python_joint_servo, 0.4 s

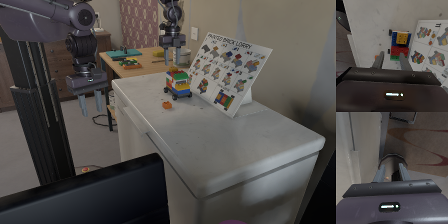R joints 103 60 -120 124 -71 -4 2, 361 -230 123, 0 0 -100, -50 -86 0, 38. L joints 107 42 -118 98 -73 10 98, 487 231 166, 0 0 -100, 73 68 0, 43. Torso joints 813. Base. Camera 802 -813 475, -27 84 -46, 95 31 0
right.servo_j([1.805, 1.043, -2.097, 2.165, -1.232, -0.076, 0.036])
right.gripper.move(0.038)
left.servo_j([1.875, 0.730, -2.057, 1.713, -1.271, 0.181, 1.708])
left.gripper.move(0.043)
torso.move(0.813)
base.move(0.000, 0.000, 0.000)

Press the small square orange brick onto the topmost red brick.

right.servo_j([1.804, 1.039, -2.097, 2.166, -1.232, -0.077, 0.040])
left.servo_j([1.745, 0.430, -2.015, 1.558, -1.210, 0.161, 1.883])
